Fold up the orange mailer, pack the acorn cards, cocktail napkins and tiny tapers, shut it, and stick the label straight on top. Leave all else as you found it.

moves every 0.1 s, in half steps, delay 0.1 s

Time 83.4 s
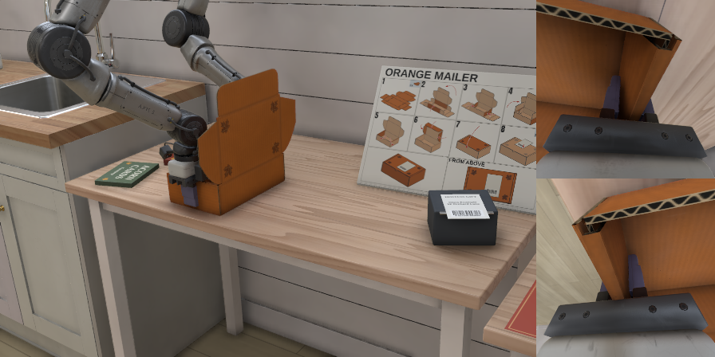C522 R447652599500600500560500580012e396553563 L483651646499600498560502580018e437568704

L502488503523500484490
L503494505511500491490
L503504505510500494491
L502504503511500491493
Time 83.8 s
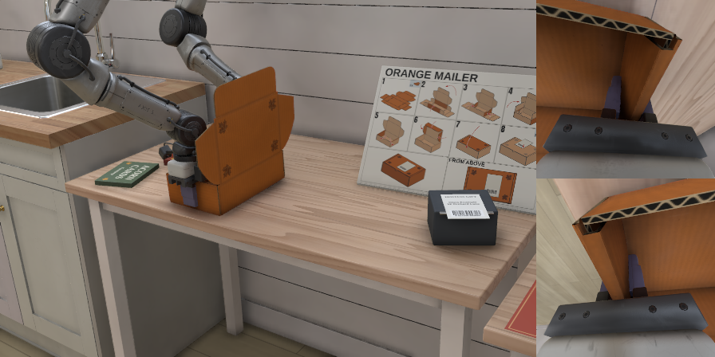C522 R447652599500600500560499580012e396553563 L483649646505600507560491580014e436567702

L502504503518500487493
L503504505526500482493e513504487
L502506503530500477500e524510490
L503506505534500475493
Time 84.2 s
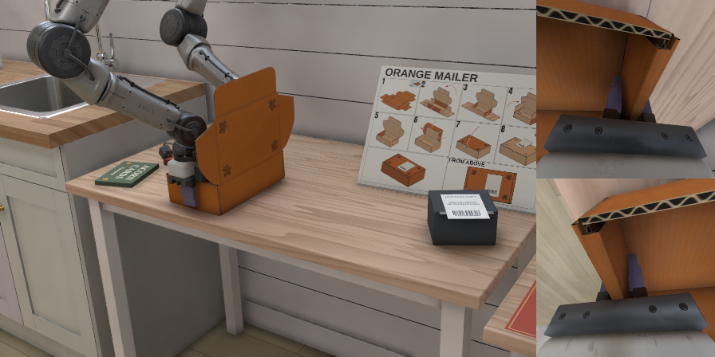C522 R447652599500600500560500580012e396553563 L484649647509599512559485579014e437567701

L502508503532500476492
L500510504529500478491
L499512503526500482490e520506476
L499512503525500483512e525508480
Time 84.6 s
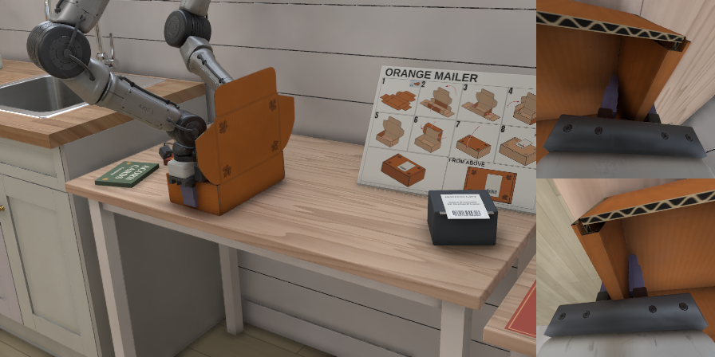C522 R447652599500600500560500580012e396553563 L484649648518596524557471577022e439568700

L498510501523500484500e521506480
hold
hold
L496498498502500499500
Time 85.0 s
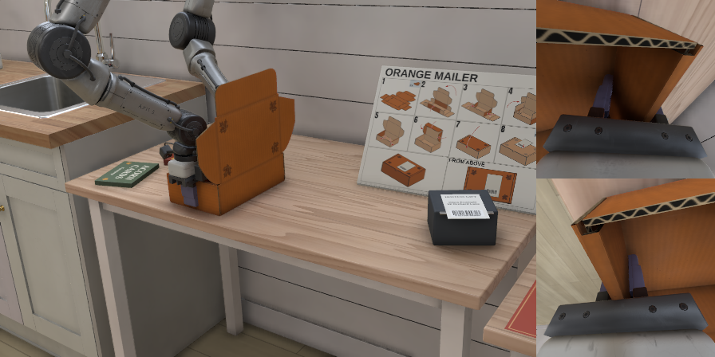C522 R447652599500600500560500580012e396553563 L485651648524592532555460573035e442569698

L494494494491500508500
L492492491477500516495
L493494493471500522500
L495498496470500523490
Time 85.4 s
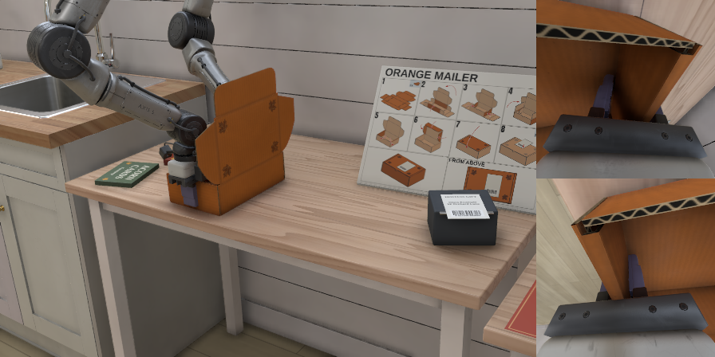C522 R447652599500600500560500580012e396553563 L484650647519595526557468576034e441569700

L498500497470500523500
L499504498470500521478
L500512500481500514500
L500520500490500506500
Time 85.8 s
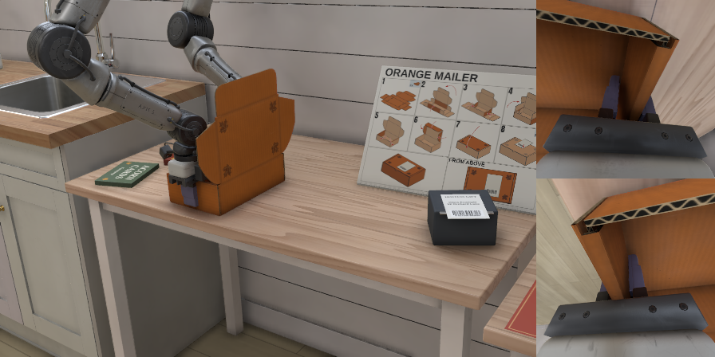C522 R447652599500600500560500580012e396553563 L483650646503600505560494580016e440569706

L499516498497500502500
hold
hold
R497504499500500500508 L498502504500500500508
R497500499 L498502508
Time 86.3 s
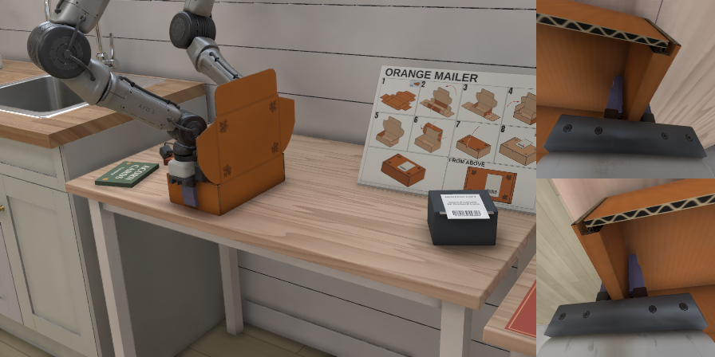C522 R447652599500600500560500580012e396553563 L483652646500600500560500580012e441570707

R494498499 L499500510
R493496497 L502500511
R495496496 L505498509
R501496494500498500500 L505496509500498500500
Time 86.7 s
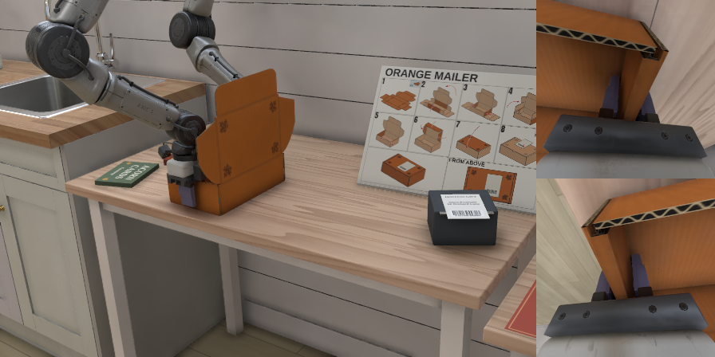C522 R446652599500600500560500580020e395553563 L483652648500600500560500580020e441570708

R522498501500490500500 L509496523500488500500
R546500509500480500500 L512498539502480499500
R566500516500472500500 L515500552502472499500
R573500519500468500500 L515502554500468500500
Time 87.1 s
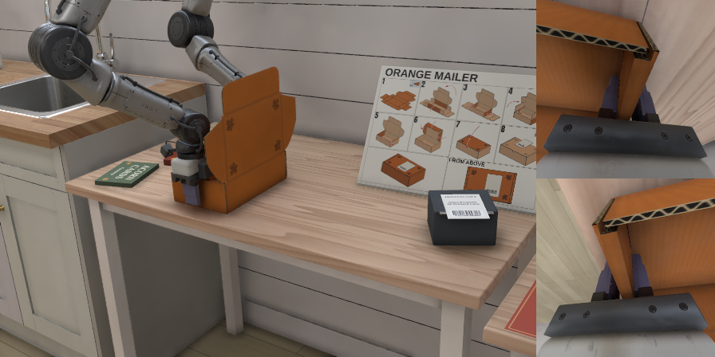C522 R451651599500600500554500584020e398554562 L484651652500600500554500584021e440569710

R573500519500468500500 L514502553500468500500
R575502522500468500500e567532499 L514500553500470500500
R575502522500468500500 L513500548500470500500
R575500522499468498500 L511500545500470500500
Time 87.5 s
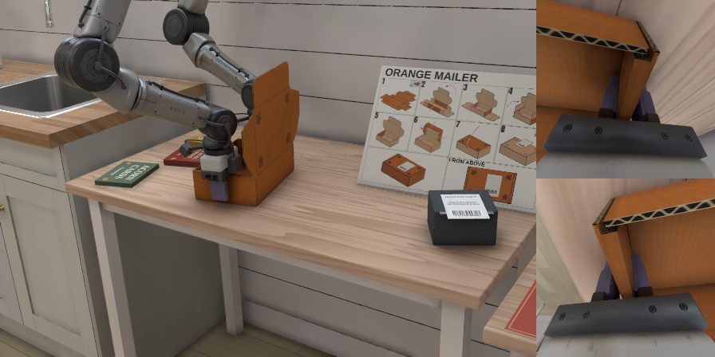C522 R466651604500600501534500594020e410561562 L487651663500600500534500594021e436567714

R571500524499470498500 L510500543500470500500
R571500527500470500500 L509500541500470500500
R573500528500470500500 L511500540500470500500
R573500528500470500500 L509500537500470500500
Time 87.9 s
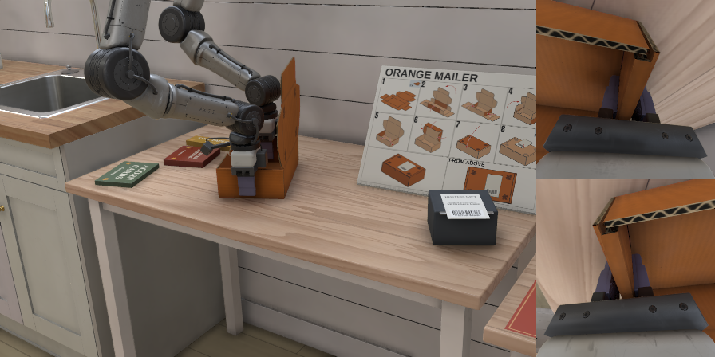C522 R481651609500600500513500599020e424567564 L489651671500600500513500599020e433566716

R573500530500470500500 L508500535500472500500
R571500531500470500500 L508500533500472500500
R572500533499472498500 L508500533500472500500
R569500533499472498500 L508500528500472500500
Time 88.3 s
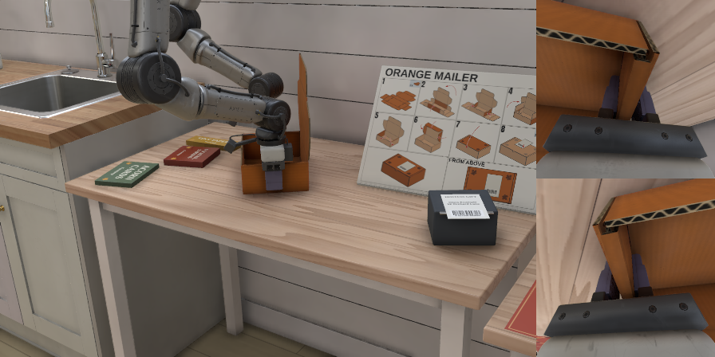C522 R495651616500600500492500600020e438571568 L491651678500600500493500600020e430565716

R566500535500472500500 L508502528501472502500
R562500532500474500500 L509500523500476500500
R541500529500482500500 L506500510500484500500
R517500520 L503500498500492500500
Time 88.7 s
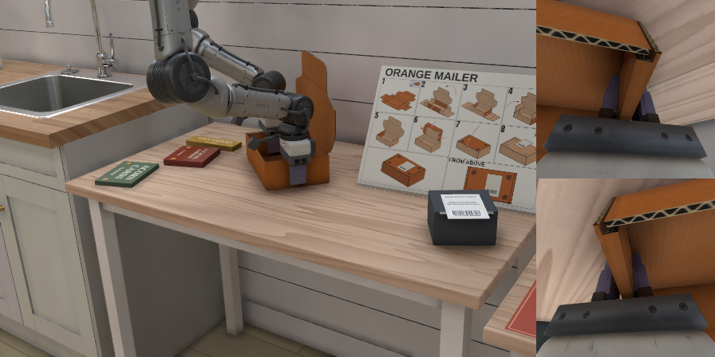C522 R510651624500600500472500596020e453573575 L493651684500600500472500596020e429564714

R499500510 L501500490
R499500503
L502500499
hold
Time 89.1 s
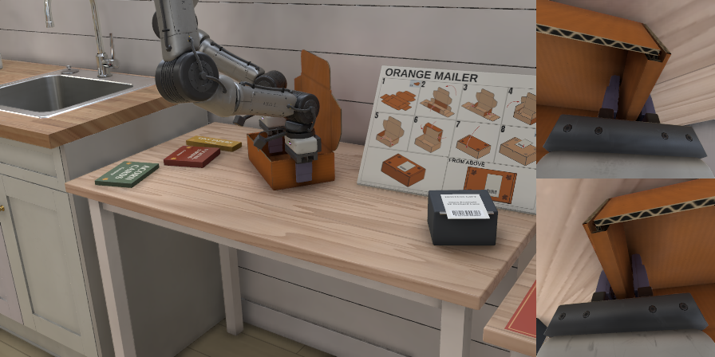C522 R511651626500600500470500596020e454573576 L493651683500600500470500596020e429564713

hold
hold
R503500501
hold
R503500501
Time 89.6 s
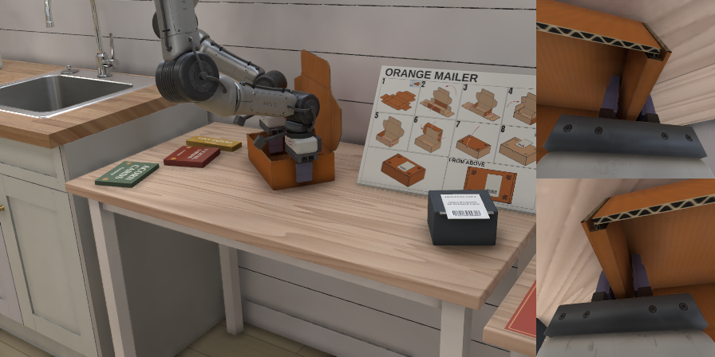C522 R511651626500600500470500596020e454573577 L493651683500600500471500596020e429564713

hold
hold
R500474500 L500474500e491494508
R500444500 L500444500e479488511
R495418503e491494470 L494418501e465480512
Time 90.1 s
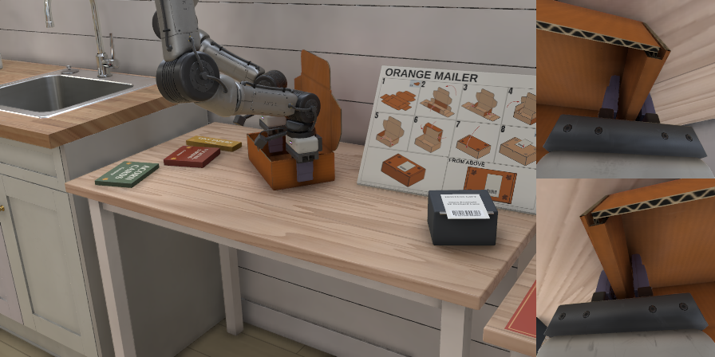C522 R512647626500600500470500596020e453573575 L494648683500600500470500596020e427563714

R484410508 L482410509
R454428524 L454428524
R427460538 L429458541
R425482542 L425480542
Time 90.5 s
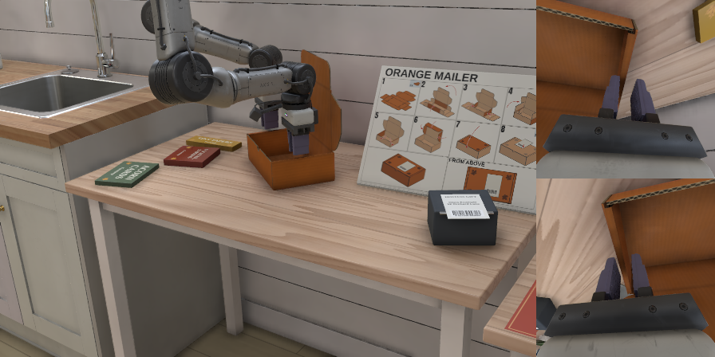C522 R508633628500600500470500596020e450572571 L490633685500600500470500596020e419558717

R446490531 L446490531
R476494515 L475496513
hold
hold
